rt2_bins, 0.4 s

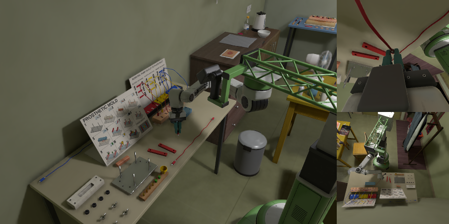R 637 261 89, -21 13 -97, -48 -88 -1, 11. Base. Camera -275 1103 1086, 63 -53 -57, -65 -76 -1

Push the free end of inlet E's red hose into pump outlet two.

0 130 131 153 79 43 142 255 128 128 128
